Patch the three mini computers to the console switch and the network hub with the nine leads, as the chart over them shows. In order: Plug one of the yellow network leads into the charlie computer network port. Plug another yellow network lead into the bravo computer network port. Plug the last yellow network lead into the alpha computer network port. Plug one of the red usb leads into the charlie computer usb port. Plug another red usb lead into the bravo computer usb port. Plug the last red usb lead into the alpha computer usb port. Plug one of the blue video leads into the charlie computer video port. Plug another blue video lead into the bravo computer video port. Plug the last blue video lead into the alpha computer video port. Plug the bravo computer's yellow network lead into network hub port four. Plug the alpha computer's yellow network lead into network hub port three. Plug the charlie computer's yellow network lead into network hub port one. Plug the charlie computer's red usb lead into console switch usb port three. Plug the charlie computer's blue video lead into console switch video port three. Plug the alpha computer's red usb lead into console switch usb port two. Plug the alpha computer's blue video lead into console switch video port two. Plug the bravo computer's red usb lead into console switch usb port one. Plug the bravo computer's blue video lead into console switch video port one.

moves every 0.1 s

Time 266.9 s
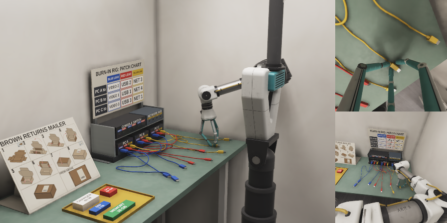C514 R562691815516599494597483483017t500490699i519511700m489506700e634589794

hold
hold
Rt500501500i488493499m506497499
hold
Rm507496499
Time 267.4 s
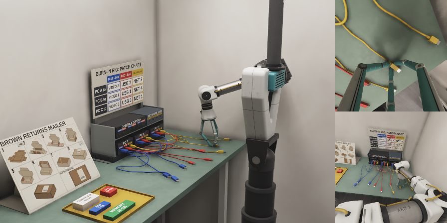C514 R562691815516599494597483483012t500491699i514508700m490505700e634589794

Ri489494498m510495498
Ri484491496m514494497
Rt500503500i481491495m517493495
Ri479490493m520493494
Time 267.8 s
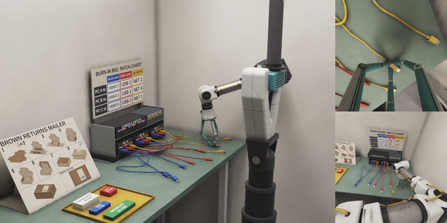C514 R562691815516599494597483483010t500490700i513506702m491503701e634589794

Rt500505500i476489490m523493491
Rt500506499i475490490m525495490
hold
hold
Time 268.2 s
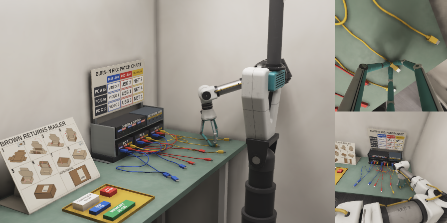C514 R562691815516599494597483483009t500491700i512506702m492503701e634589794

R500495498t500501498i491497496m505501497
R499488499t500501497i488496494m507501495e500494501
R496475500500502500500t500502497i485496494m509502495
R493463502500506500500t500503498i481494492m513501494
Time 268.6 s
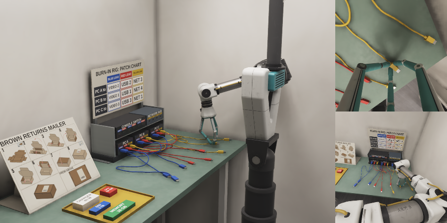C514 R561686815516599494597483482010t500491698i512507700m490504699e634587794

R489457504500518501500t500504500i478492491m517501495
R485457506500531501500t500504502i476490491m521500495
R484462507501541501500
R483467507501546501500
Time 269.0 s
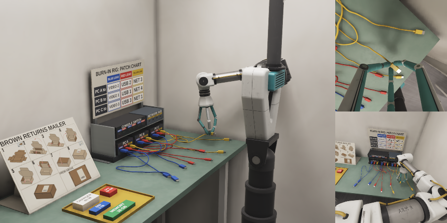C514 R556673817512599489584484449009t500492701i512507701m491505700e634584795

R483472507501547500500
R482474507501547500500
R481476507501546500500e492496502
R480477507501546501500e493494502
